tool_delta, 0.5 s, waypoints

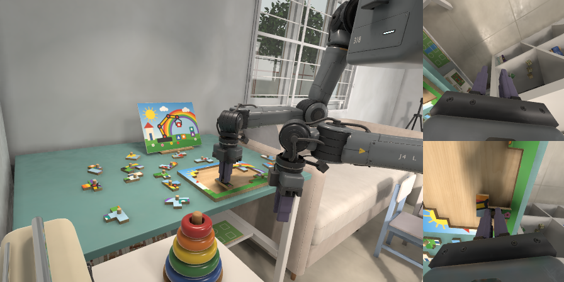R 77 362 799, 0 100 0, 80 0 -60, 11. L 208 335 549, 0 100 0, -3 0 -100, 28. Base. Camera 408, 2 27 96, 100 -8 0

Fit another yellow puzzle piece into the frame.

R501500510500500499489 L500500500 B500500500
